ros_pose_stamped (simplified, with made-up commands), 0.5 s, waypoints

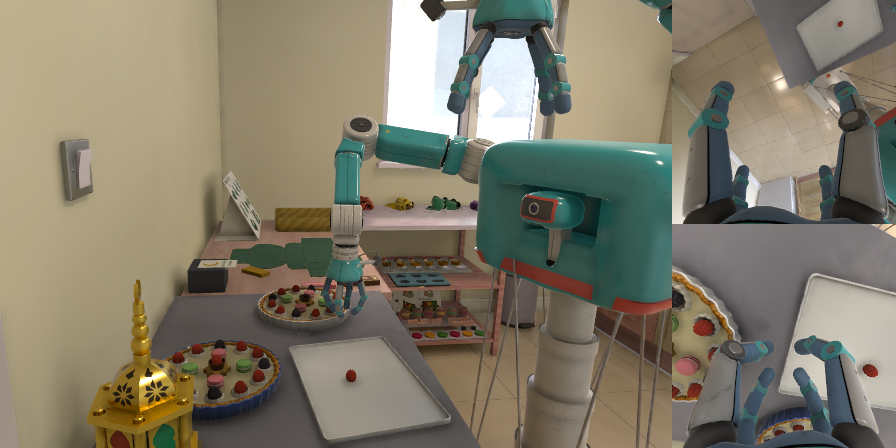R 434 -280 844, 0 0 -100, 72 70 0, 35, tips 0 -24 123, 24 0 123, 0 24 123, -24 0 123. L 523 220 1296, 0 0 -100, 0 -100 0, 126, tips 0 73 123, 73 0 123, 0 -73 123, -73 0 123. Base. Camera 952 605 1272, -47 -85 -21, -88 48 2
right_pose: {position: {x: 0.4339, y: -0.2795, z: 0.8444}, orientation: {x: 0.388, y: 0.922, z: -0.002, w: 0.000}}
right_gripper: {position: 0.0348}
right_thumb: {thumb_x: 0.0000, thumb_y: -0.0240, thumb_z: 0.1228}
right_index: {index_x: 0.0242, index_y: 0.0000, index_z: 0.1229}
right_middle: {middle_x: 0.0000, middle_y: 0.0242, middle_z: 0.1234}
right_ring: {ring_x: -0.0239, ring_y: 0.0000, ring_z: 0.1232}
left_pose: {position: {x: 0.5235, y: 0.2197, z: 1.2961}, orientation: {x: 1.000, y: 0.000, z: 0.000, w: 0.000}}
left_gripper: {position: 0.1261}
left_thumb: {thumb_x: 0.0000, thumb_y: 0.0727, thumb_z: 0.1231}
left_index: {index_x: 0.0728, index_y: 0.0000, index_z: 0.1231}
left_middle: {middle_x: 0.0000, middle_y: -0.0728, middle_z: 0.1231}
left_ring: {ring_x: -0.0728, ring_y: 0.0000, ring_z: 0.1231}
base: {forward: 0.0000, left: 0.0000, turn_left: 0.000}

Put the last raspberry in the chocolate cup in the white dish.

right_pose: {position: {x: 0.5033, y: -0.1251, z: 0.8249}, orientation: {x: 0.388, y: 0.922, z: 0.000, w: 0.002}}
right_gripper: {position: 0.0345}
right_thumb: {thumb_x: 0.0000, thumb_y: -0.0235, thumb_z: 0.1228}
right_index: {index_x: 0.0244, index_y: 0.0000, index_z: 0.1229}
right_middle: {middle_x: 0.0000, middle_y: 0.0246, middle_z: 0.1233}
right_ring: {ring_x: -0.0240, ring_y: 0.0000, ring_z: 0.1231}
left_pose: {position: {x: 0.5232, y: 0.2196, z: 1.2963}, orientation: {x: 1.000, y: -0.001, z: 0.000, w: 0.000}}
